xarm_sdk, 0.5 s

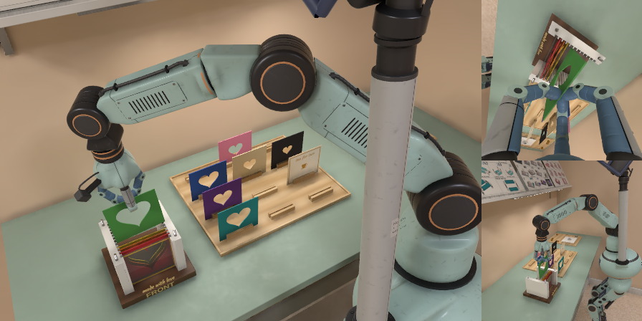R 367 493 236, 6 -8 -99, 100 -1 6, 0, tips 0 -9 132, 6 4 132, -6 5 132. Base. Camera -340 584 876, 69 -37 -62, -49 -87 -4
arm.set_servo_cartesian([366.7, 492.8, 235.8, 176.7, 4.7, 89.2])
arm.set_gripper_position(0)
arm.move_thumb(0.0, -9.5, 132.0)
arm.move_index(5.7, 4.5, 132.0)
arm.move_middle(-5.7, 4.5, 131.6)
base.move(0.0, 0.0, 0.0)

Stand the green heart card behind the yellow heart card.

arm.set_servo_cartesian([366.6, 496.3, 223.0, 176.7, 4.6, 89.2])
arm.move_thumb(0.0, -2.5, 127.2)
arm.move_index(-3.0, -1.8, 124.0)
arm.move_middle(3.4, -1.6, 124.5)
base.move(0.0, -0.1, 0.0)
